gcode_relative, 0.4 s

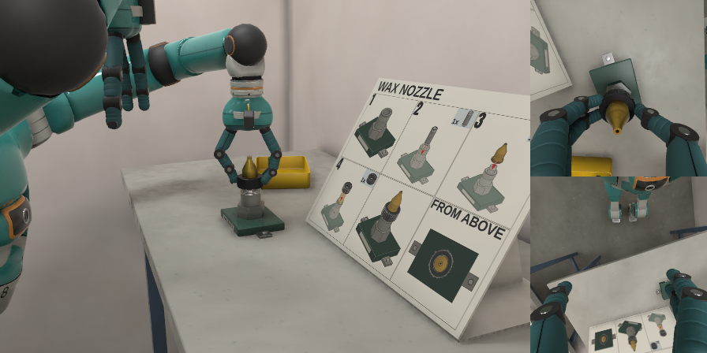R 361 -89 259, 0 0 -100, 0 100 0, 126, tips 0 -75 146, 12 74 147, -12 74 147. L 527 155 95, 0 0 -100, -100 6 0, 40, tips 0 28 145, 12 -28 146, -12 -29 146. Base. Camera 491 -750 342, 7 96 -27, 100 -8 -2

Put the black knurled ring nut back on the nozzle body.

T2 G91 G1 X0.6 Y0.8 Z-0.3 A-0.4 B-0.2 C-49.6 S25.1
